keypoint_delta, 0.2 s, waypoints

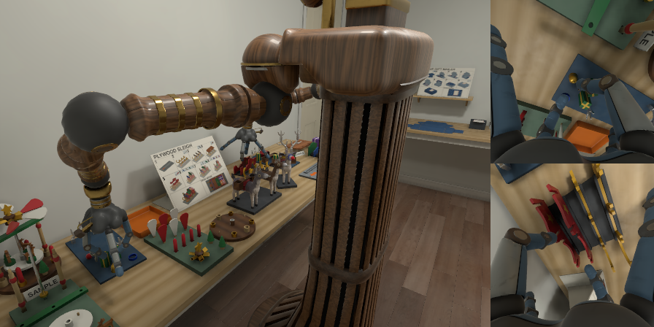R -15 595 1712, -11 99 8, -21 5 -98, 86, tips 0 -53 179, 146 0 157, 0 52 179, -146 0 157. L -460 622 821, 0 100 0, -84 0 -54, 30, tips 0 25 178, 144 0 159, 0 -25 178, -144 0 159. Base. Camera 711, -1 35 93, 100 2 0

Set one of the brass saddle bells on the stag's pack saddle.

R500500500501500504499500496i500500500m500500500r500500500 L499505500497500498505500503t500502501i502500498m500498501r499500499 B500500500
